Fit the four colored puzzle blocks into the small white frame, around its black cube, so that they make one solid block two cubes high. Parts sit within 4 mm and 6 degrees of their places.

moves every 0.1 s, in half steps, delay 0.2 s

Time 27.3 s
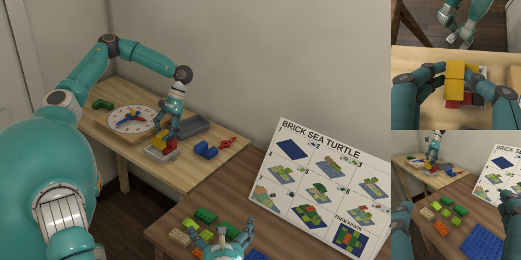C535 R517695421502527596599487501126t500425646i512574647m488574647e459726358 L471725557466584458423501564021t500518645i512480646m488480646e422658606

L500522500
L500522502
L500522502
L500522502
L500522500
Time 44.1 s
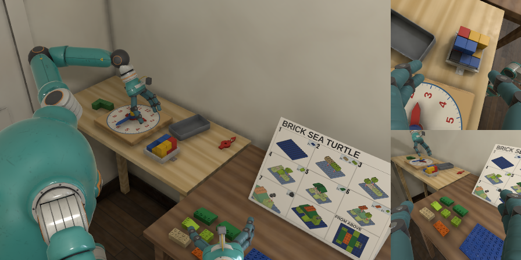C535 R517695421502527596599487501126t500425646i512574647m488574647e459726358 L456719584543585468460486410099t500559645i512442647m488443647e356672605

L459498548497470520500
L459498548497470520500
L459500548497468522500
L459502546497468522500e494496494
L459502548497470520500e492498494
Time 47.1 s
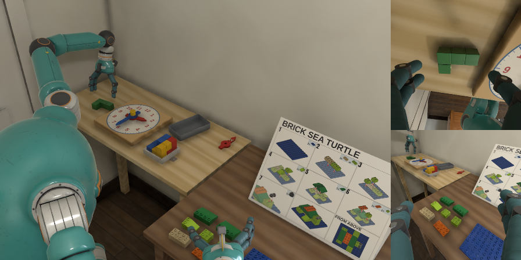C535 R517695421502527596599487501126t500425646i512574647m488574647e459726358 L400732648487597478586500449099t500559645i512442647m488443647e359663605

L500542494
L500538494
L498530494t500493500i500504500m500503500
L498524496t500486500i500512500m500511500
L498520496m500511500
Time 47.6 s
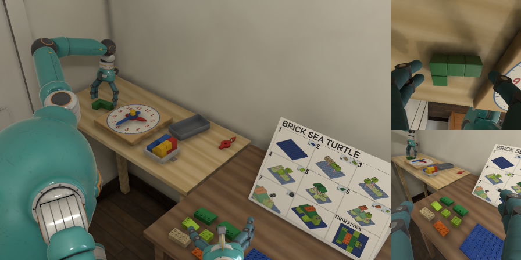C535 R517695421502527596599487501126t500425646i512574647m488574647e459726358 L400742647486597478585500448099t500559645i512442647m488443647e361663606

L500512498t500494500i500504500m500504500
Li500503500m500503500
Lt500485500i500513500m500512500
Lt500472497i500523499m500523499
Lt500470495i500523498m500523498
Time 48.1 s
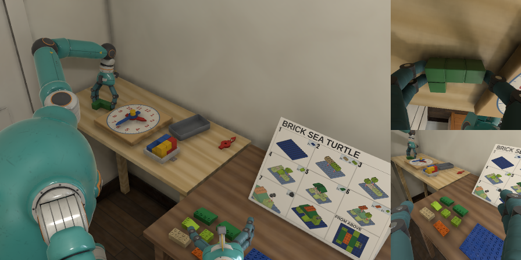C535 R517695421502527596599487501126t500425646i512574647m488574647e459726358 L400745646487597478585500448081t500548645i512450647m488450647e361663606

Lt500467493i500527497m500527497
L500500500t500467493
L500488500
L500470498t500470494i500526497m500525497
L504448494500498500500t500471495i500524497m500524497e484502493
L511432487500494500500t500473495m500523497e481502491
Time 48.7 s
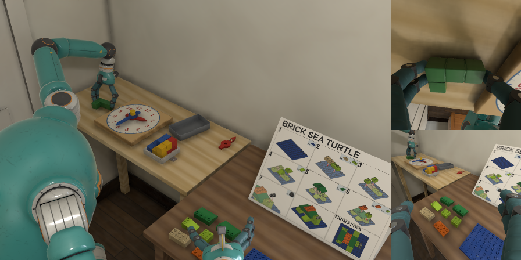C535 R517695421502527596599487501126t500425646i512574647m488574647e459726358 L400744646487597478585500448077t500546646i512452647m488452647e361663606

L526430468500482500500i500523498
L541440450498472500500t500474496i500522498m500522498
L551456439498466500500t500474496i500521498m500521498
L554472437498462500500t500475496i500520498m500520498
L556484435498460500500e496502498
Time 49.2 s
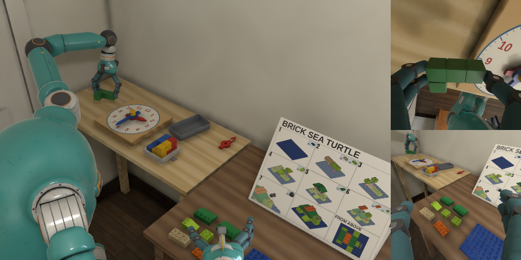C535 R517695421502527596599487501126t500425646i512574647m488574647e459726358 L407727637490597476592500462077t500547645i512453647m488453647e356662603

L558490433500460500500t500476496m500519498e496506500
L558494433500462498500
L556498435498462498500
L554500435498462500500t500477497i500519498
L556500433498462500500i500518499m500518499
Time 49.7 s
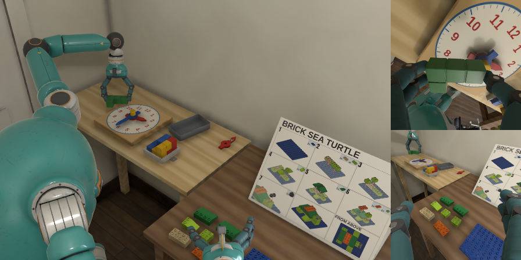C535 R517695421502527596599487501126t500425646i512574647m488574647e459726358 L422723619499597474600500497077t500547645i512453647m488453647e355662603

L556500433498460498500t500478498e514502507
L556500433500462498500e517504509
L558500431500462500500e521498511
L558500433498460500500e529496512
L558500433498460498500t500476497e535498514
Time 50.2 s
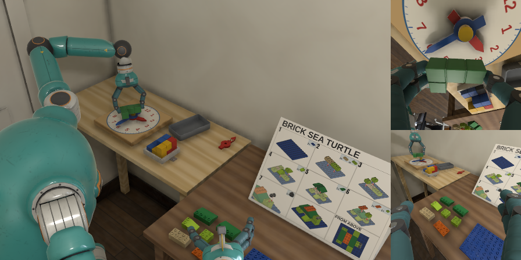C535 R517695421502527596599487501126t500425646i512574647m488574647e459726358 L438724600509597475595500532077t500547645i512453647m488453647e358661604

L556500433498462498500e539498516
L556502433498462500500e549500519
L556504433498462500500
L554504435498468500500
L551504439498474500500
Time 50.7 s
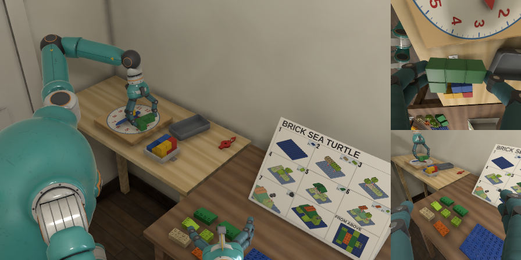C535 R517695421502527596599487501126t500425646i512574647m488574647e459726358 L452724583516596479579500561077t500547645i512453647m488453647e369661609

L539504454500484498500
L526504468
L513502485
L504500496
L500500500
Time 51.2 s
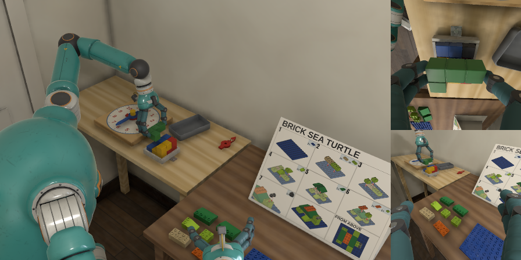C535 R517695421502527596599487501126t500425646i512574647m488574647e459726358 L464725569520596482566500575077t500547645i512453647m488453647e385661612

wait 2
L496510502500498500500
L492518502
L494522502
L498522500
L500522498
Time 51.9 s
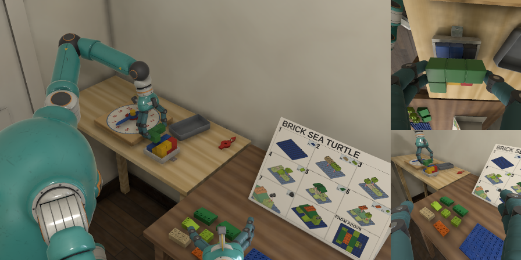C535 R517695421502527596599487501126t500425646i512574647m488574647e459726358 L463727569520596482565500576077t500547645i512453647m488453647e385661612

L502520500
L502520500
L502522500
L502520500
L500518500
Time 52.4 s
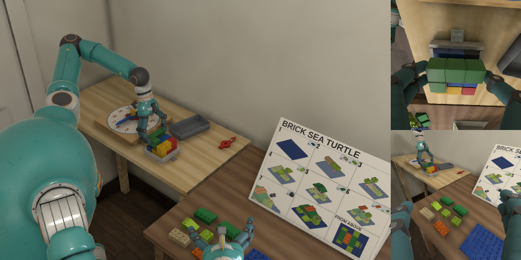C535 R517695421502527596599487501126t500425646i512574647m488574647e459726358 L463733569521596482565500576077t500547645i512453647m488453647e386662612

hold
hold
L500504500
hold
Lt500482498i500514499m500514499
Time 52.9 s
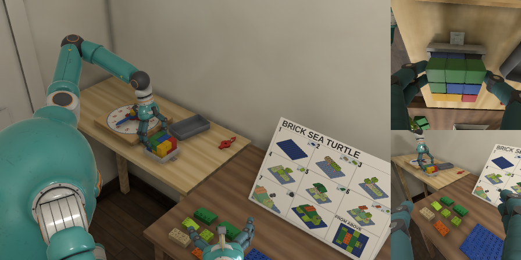C535 R517695421502527596599487501126t500425646i512574647m488574647e459726358 L464736569521596482565500576077t500547645i512453647m488453647e387663613

L500502500t500494500i500505500m500505500
L500500500t500501500i500499500m500499500
Lt500502500i500498500m500498500
Lt500503500i500497500m500497500
Lt500504500i500496500m500496500
L500498500t500506500i500494500m500494500
L498490500i500496500m500496500
L498478502t500502500i500498500m500498500
L496462504
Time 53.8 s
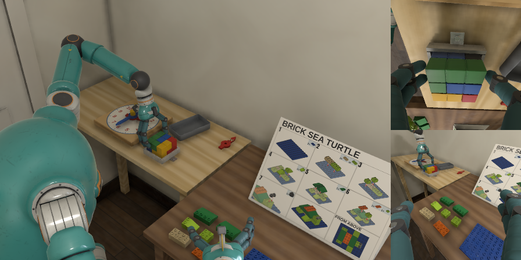C535 R517695421502527596599487501126t500425646i512574647m488574647e459726358 L464736569520596482565500576090t500554645i512447647m488447647e387663613

L494446504t500502500i500497500m500497500
L494428504t500506500i500494500m500494500
L494416504
L494418504
L496428504
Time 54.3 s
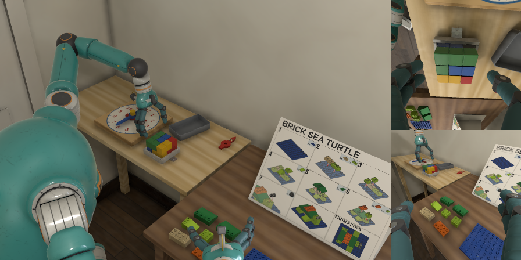C535 R517695421502527596599487501126t500425646i512574647m488574647e459726358 L462722570521596482565500576099t500558645i512442647m488442647e383661612

L496448502
L498468500
L500484500
hold
L500500500
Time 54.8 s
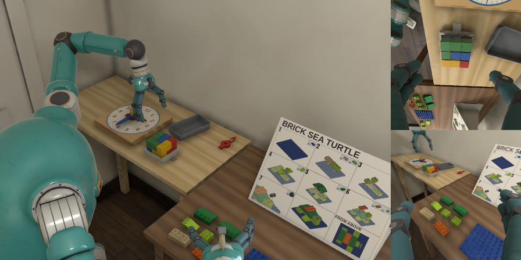C535 R517695421502527596599487501126t500425646i512574647m488574647e459726358 L461707570521596482565500576103t500561645i512440647m488440647e381659611

hold
hold
hold
hold
hold
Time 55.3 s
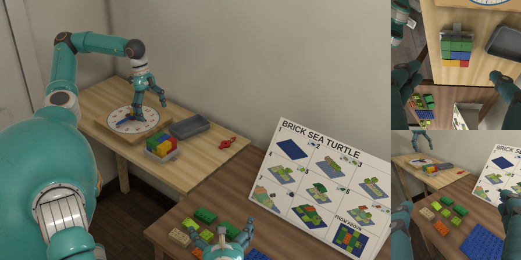C535 R517695421502527596599487501126t500425646i512574647m488574647e459726358 L461707570521596482565500576103t500561645i512440647m488440647e381659611

hold
hold
hold
hold
hold
